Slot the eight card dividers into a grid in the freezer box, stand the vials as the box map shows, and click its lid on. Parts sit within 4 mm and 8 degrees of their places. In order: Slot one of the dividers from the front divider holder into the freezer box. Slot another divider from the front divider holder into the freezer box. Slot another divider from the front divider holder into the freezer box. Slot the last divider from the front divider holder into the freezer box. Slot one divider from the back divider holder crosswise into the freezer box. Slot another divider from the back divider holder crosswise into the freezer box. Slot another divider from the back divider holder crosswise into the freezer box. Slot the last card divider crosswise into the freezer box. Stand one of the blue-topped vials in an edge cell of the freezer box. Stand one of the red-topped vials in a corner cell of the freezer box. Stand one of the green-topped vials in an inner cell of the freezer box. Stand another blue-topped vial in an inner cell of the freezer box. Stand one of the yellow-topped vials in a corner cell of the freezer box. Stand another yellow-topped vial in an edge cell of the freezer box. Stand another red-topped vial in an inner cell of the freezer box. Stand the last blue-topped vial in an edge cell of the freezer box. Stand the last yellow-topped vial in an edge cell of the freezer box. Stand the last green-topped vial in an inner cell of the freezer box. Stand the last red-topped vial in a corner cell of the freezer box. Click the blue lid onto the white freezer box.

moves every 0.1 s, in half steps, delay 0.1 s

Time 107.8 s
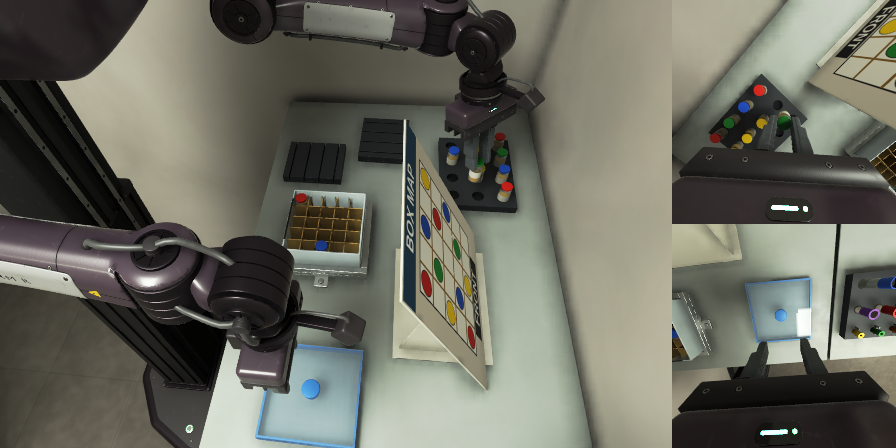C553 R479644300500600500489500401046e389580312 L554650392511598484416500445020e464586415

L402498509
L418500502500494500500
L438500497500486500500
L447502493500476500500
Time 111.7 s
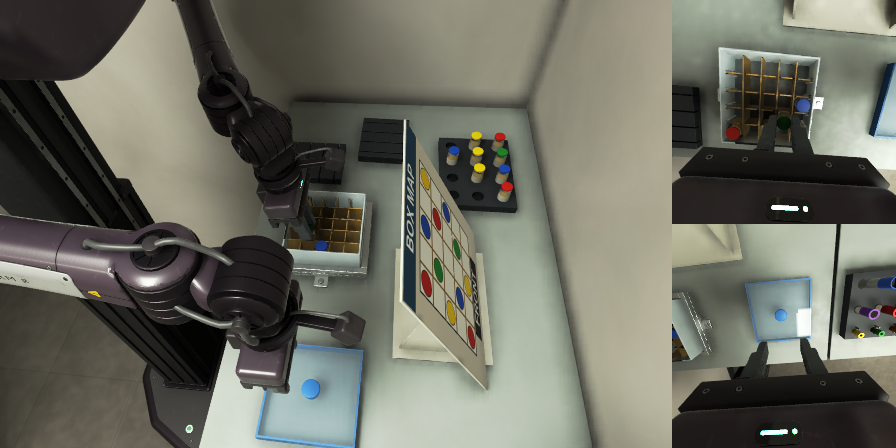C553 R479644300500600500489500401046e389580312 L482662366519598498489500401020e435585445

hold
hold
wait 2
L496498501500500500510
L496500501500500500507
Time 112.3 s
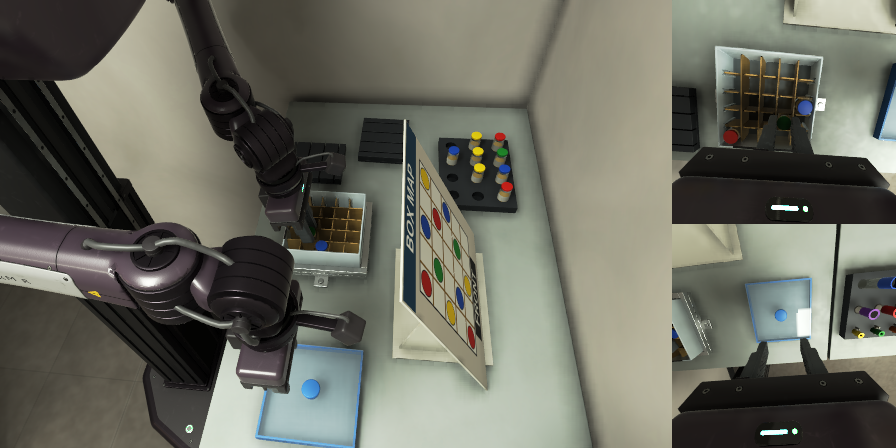C553 R479644300500600500489500401046e390580312 L482663366519598498489500401020e434586445

L498500500
hold
hold
hold
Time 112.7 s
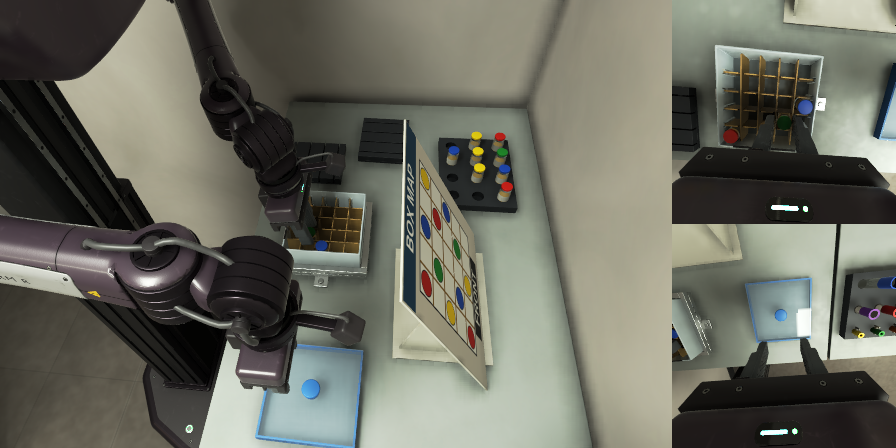C553 R479644300500600500489500401046e390580312 L482664366519598498489500401027e434586445

L498494500
L498476500
L498456500
L502440502
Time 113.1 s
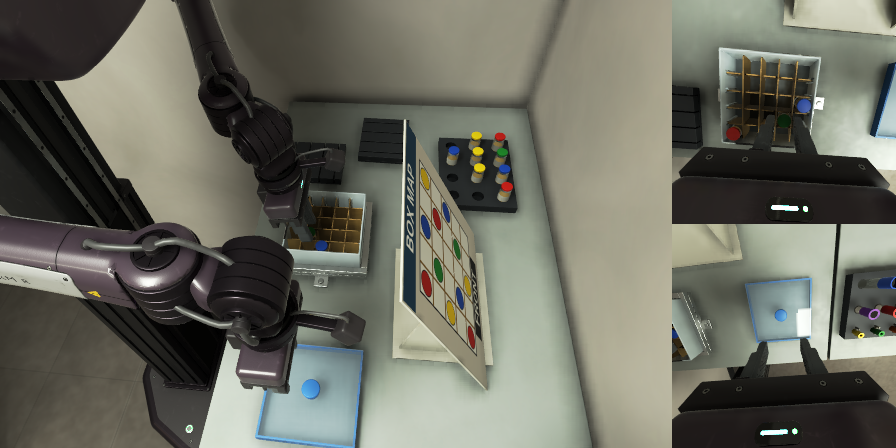C553 R479644300500600500489500401046e390580312 L482660366519598498489500401027e435585445

L510436508
L533452528
L556472549500500500506
L571488560
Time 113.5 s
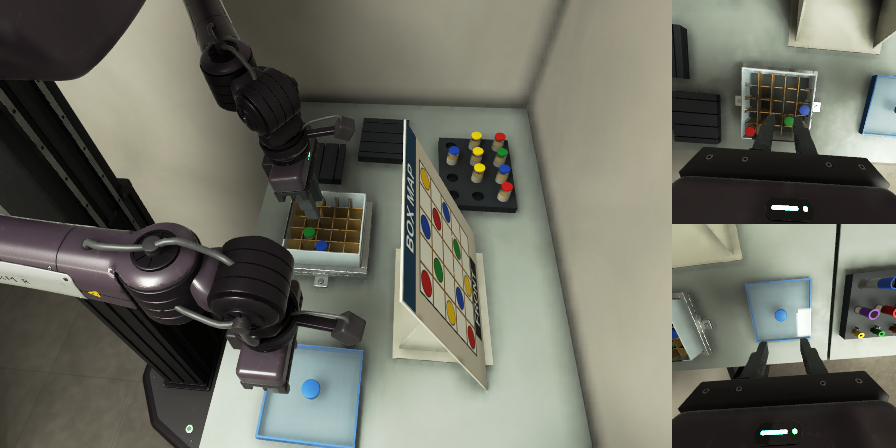C553 R479644300500600500489500401046e390580312 L488649370519598498489500401027e435584449

L578496567
L581500568
L582500568
L584500565
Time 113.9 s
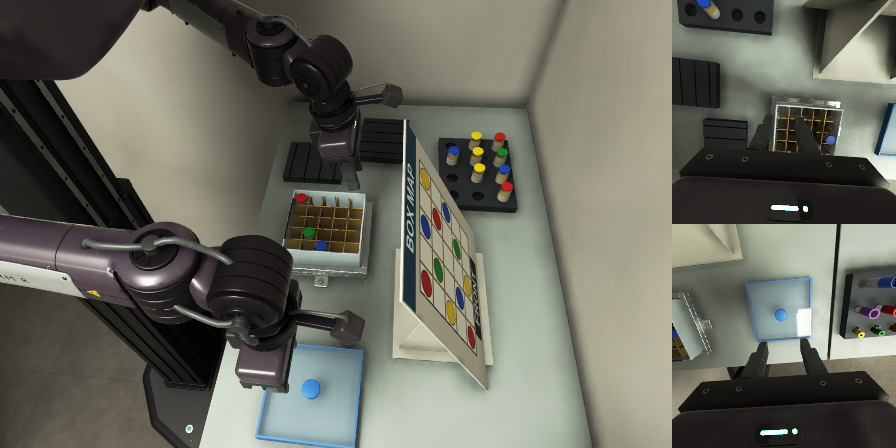C553 R479644300500600500489500401046e390580312 L505648384519598497488499401033e422585440

L586500563
L587498561
L587498559
L588498556
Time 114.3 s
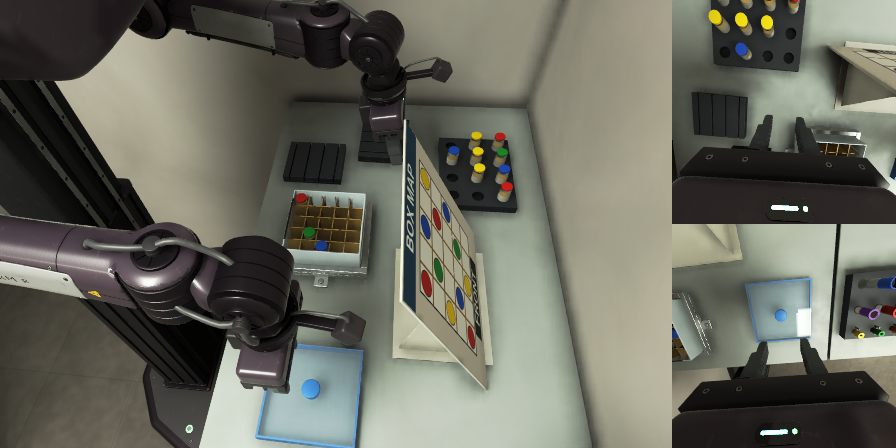C553 R479644300500600500489500401046e390580312 L524648398519598497488499401033e426589426

L590498554
L589504552
L583512549
L560534538
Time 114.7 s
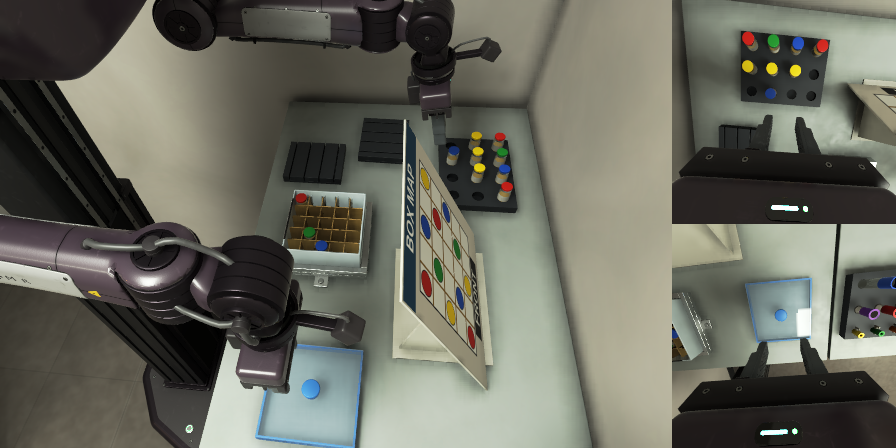C553 R479644300500600500489500401046e389580312 L544649410519598497489499401033e442590419

L536552523
L515550511
L501538504
L496520499
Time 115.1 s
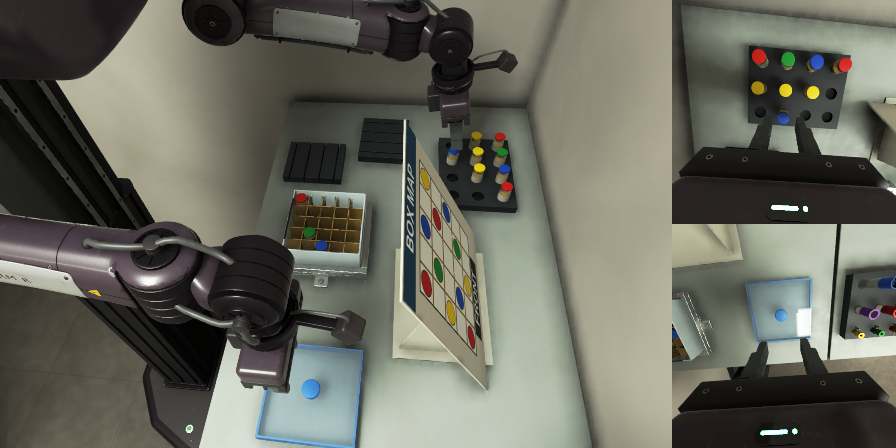C553 R479644300500600500489500401046e389580312 L552659414519598497489499401033e452589420

hold
hold
hold
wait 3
L498510500
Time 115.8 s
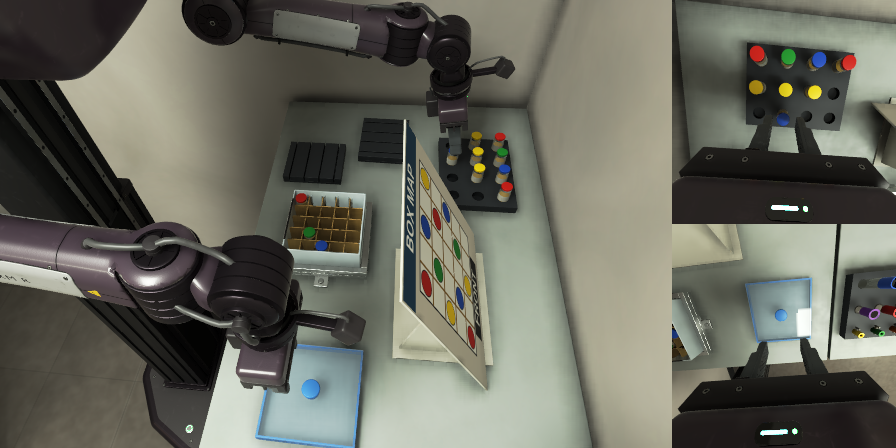C553 R479644300500600500489500401046e389580312 L552661414519598497489500401033e452589420

L498520502
L498522502
L498518500
L498510500
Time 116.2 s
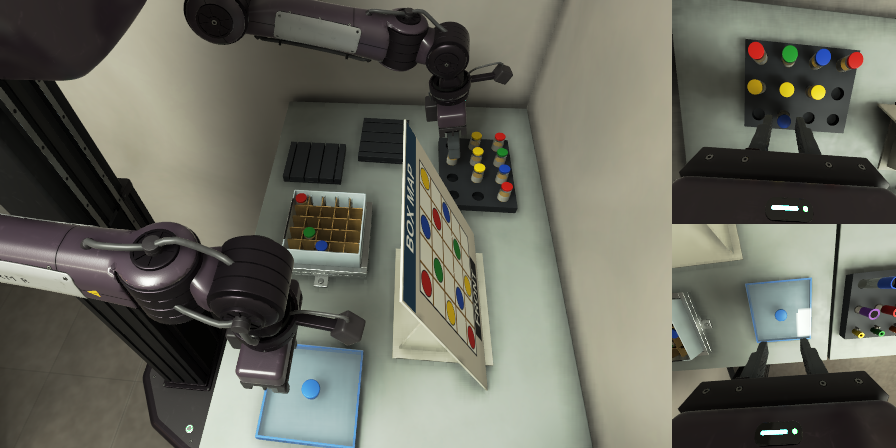C553 R479644300500600500489500401046e389580312 L552665414519598497489500401033e453589421

hold
hold
L498498500502500498483
hold
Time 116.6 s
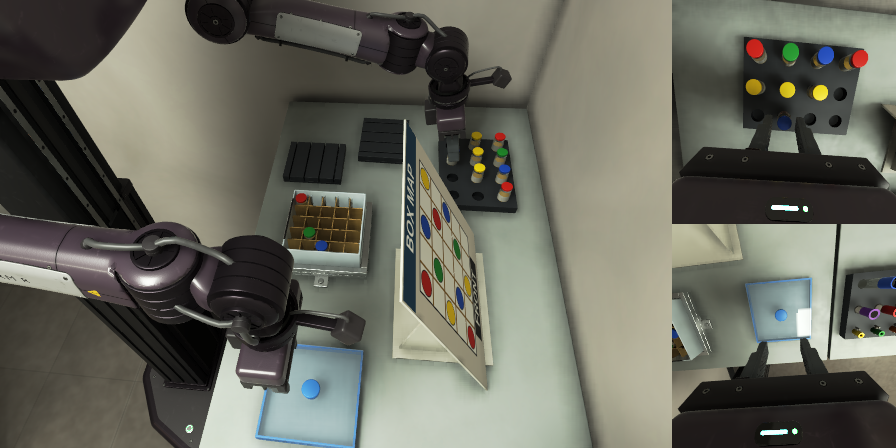C553 R479644300500600500489500401046e389580312 L552666414520598498489500401033e453589421

hold
hold
hold
hold
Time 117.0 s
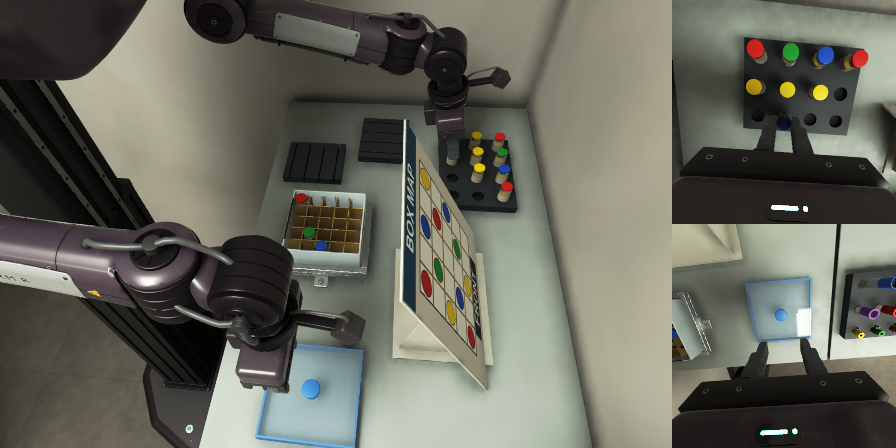C553 R479644300500600500489500401046e389580312 L552666414520598498489500401020e453589421

hold
L498498498500500500495
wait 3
L498480500
L498458500
L496436499
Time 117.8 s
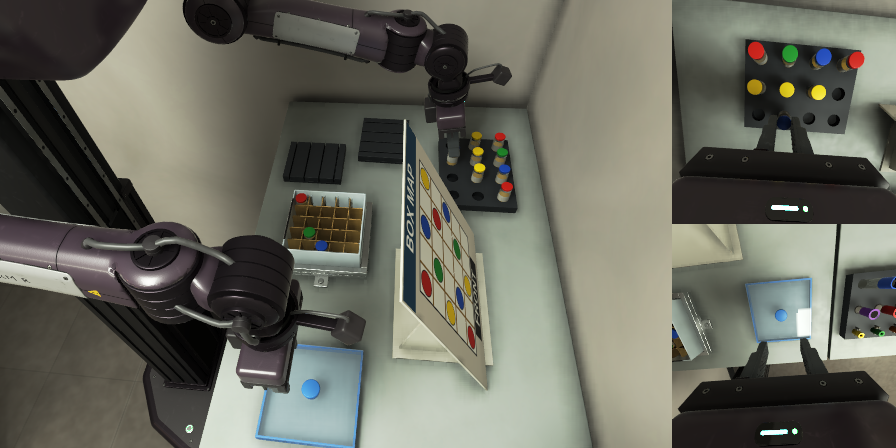C553 R479644300500600500489500401046e389580312 L552663414520598498489500401020e452589421

L489428494
L460444478
L428470463
L410488454
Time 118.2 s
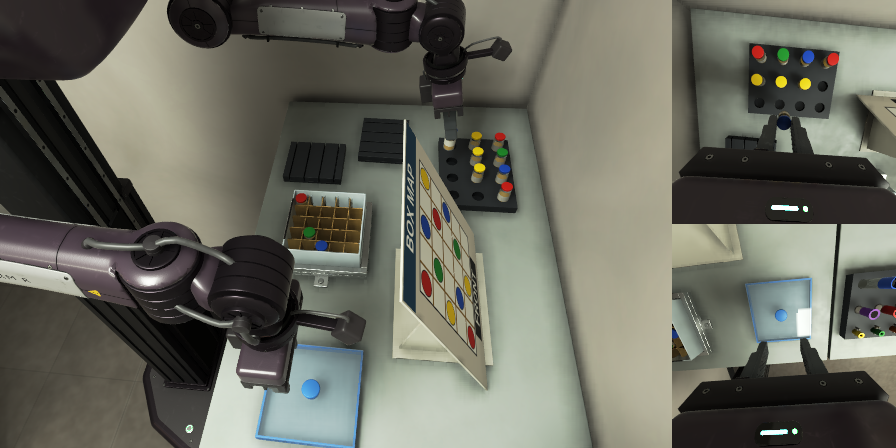C553 R479644300500600500489500401046e389580312 L546651411520598498489500401020e447590420

L406498453
L405502451
L407502451
L410502452
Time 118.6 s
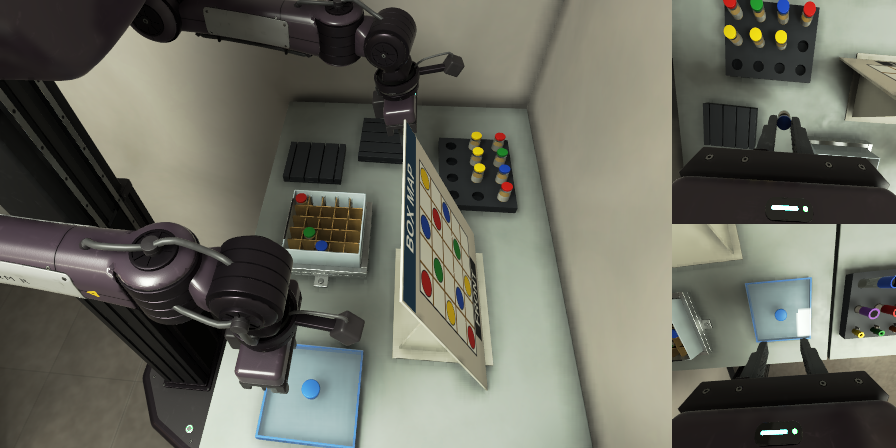C553 R479644300500600500489500401046e389580312 L525650401520598498489501401020e429589424

L408502453
L408500453
L407500451
L409500450
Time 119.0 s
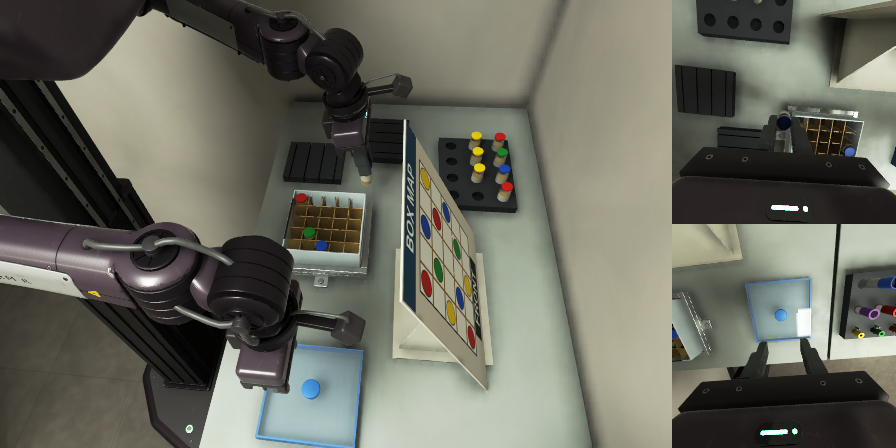C553 R479644300500600500489500401046e389580312 L505650390521598498489501401020e419585437

L410502454
L424502461
L440500468
L461500480
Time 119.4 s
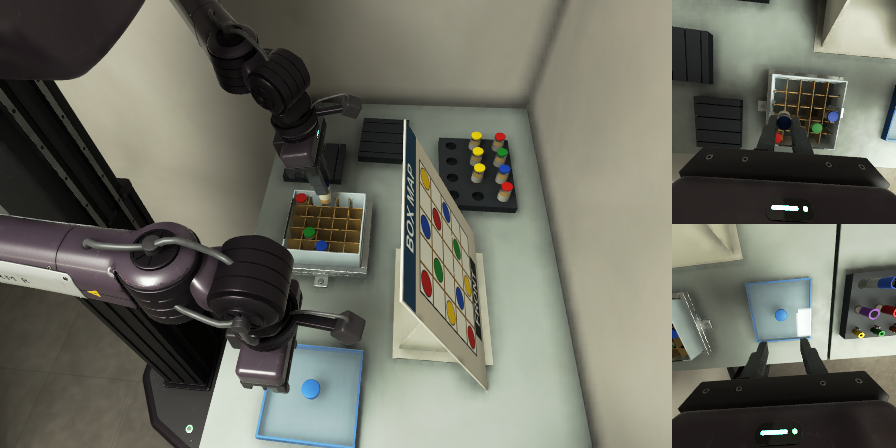C553 R479644300500600500489500401046e390580312 L488651381521598498489501401020e423581451

L477500491
L489498494
hold
hold
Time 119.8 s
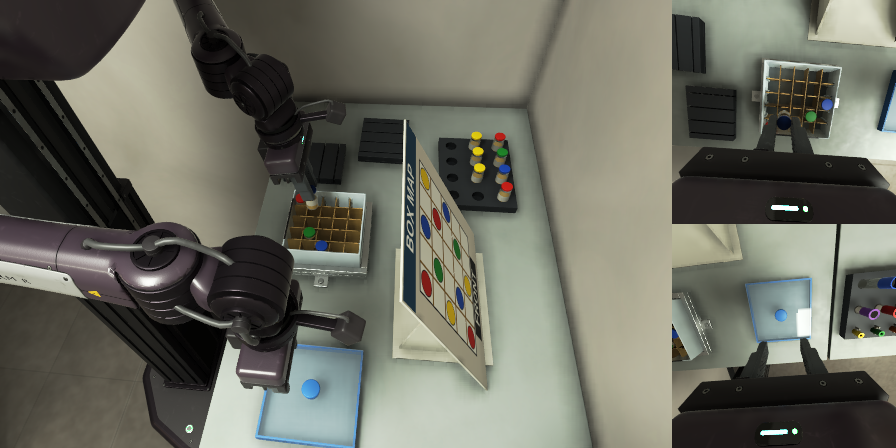C553 R479644300500600500489500401046e390580312 L483651378520598498489500401020e427580454

hold
L498500500
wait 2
L500508500498502500500
L500518498
L498520498
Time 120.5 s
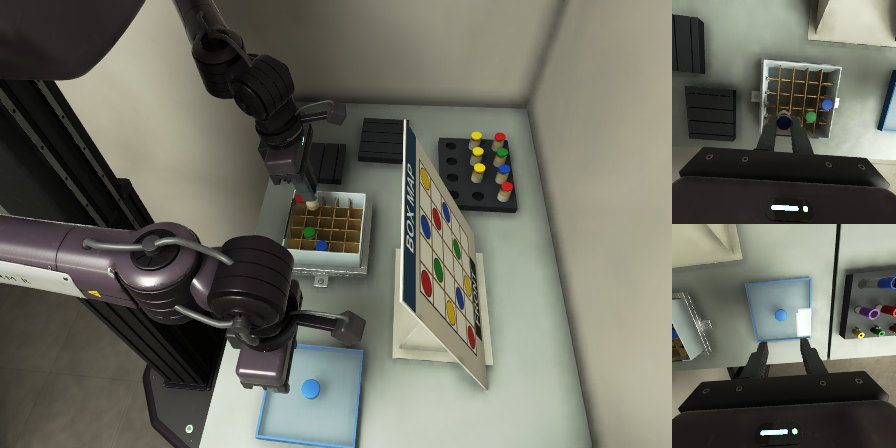C553 R479644300500600500489500401046e390580312 L484651378520598498488500401020e426581453

L498522500500500500500
L500528500
L498534500
L498534500
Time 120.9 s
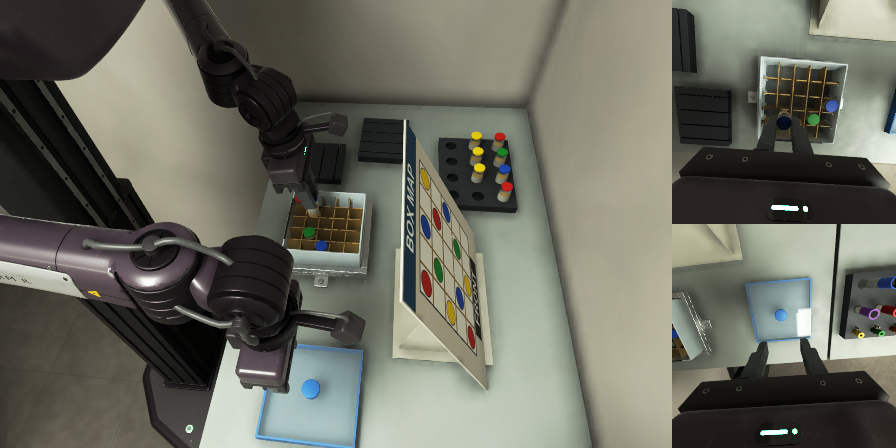C553 R479644300500600500489500401046e390580312 L484657378519598497488500401020e423581450

L498530498
L498518498
hold
hold
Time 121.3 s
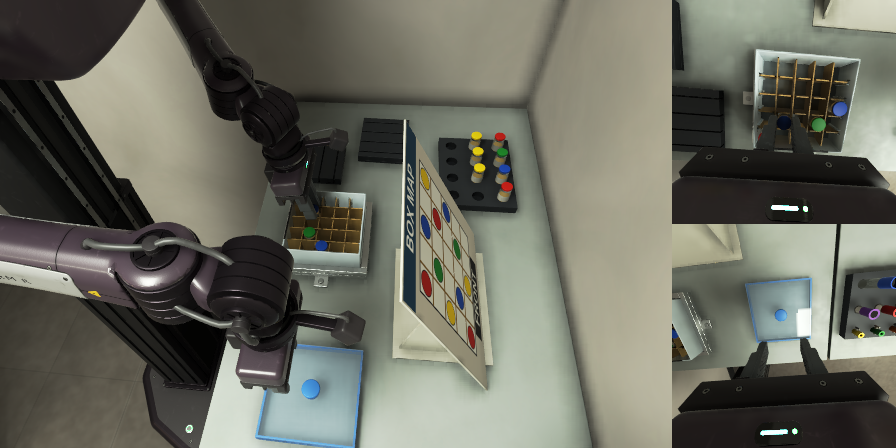C553 R479644300500600500489500401046e390580312 L484663378520598497488500401020e422582448

hold
hold
L500500502
hold
hold
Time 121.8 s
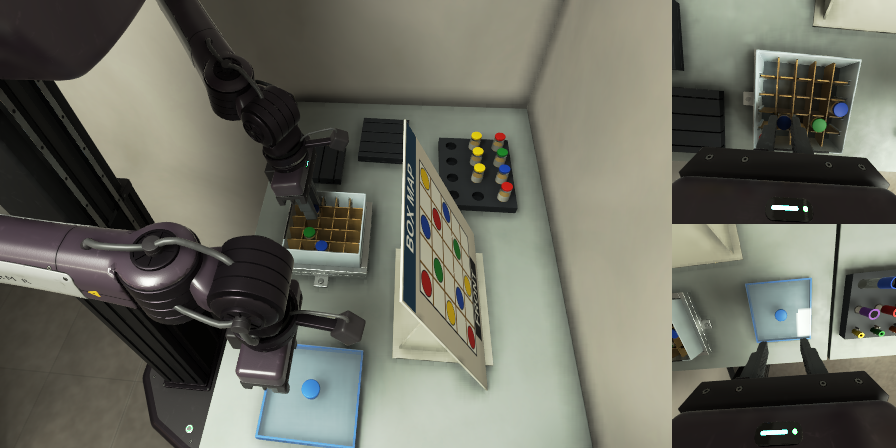C553 R479644300500600500489500401046e390580312 L484663378520598497488500401020e422582448

hold
L498500500500500500510
L498500500500500500506
hold
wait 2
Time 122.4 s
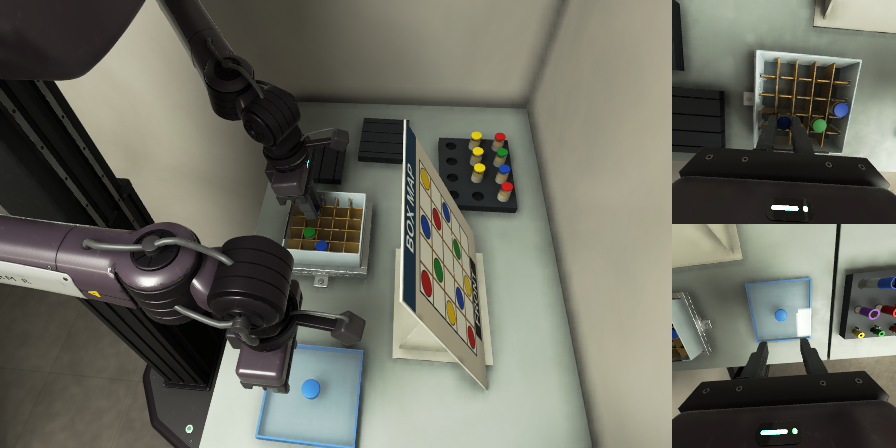C553 R479644300500600500489500401046e390580312 L484663378519598497488500401028e422582448

hold
L500488502
L503466503
L521458512
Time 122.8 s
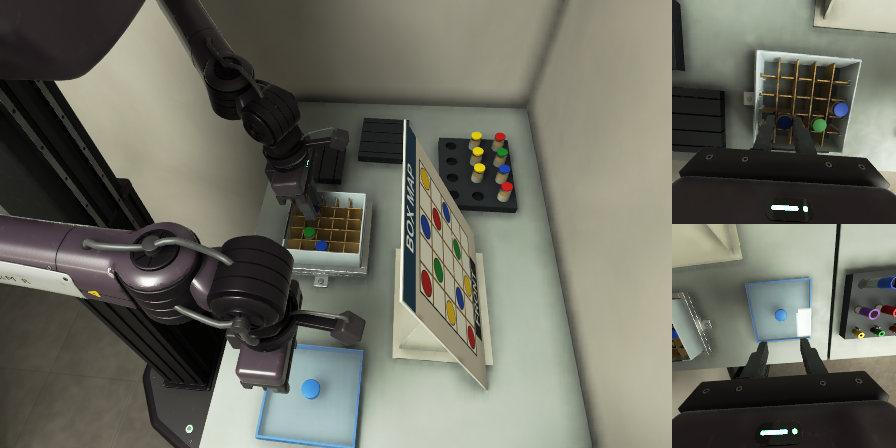C553 R479644300500600500489500401046e390580312 L484663378519598497488500401026e422582448

L553470525
L578482538
L590494546
L594500547500500500507
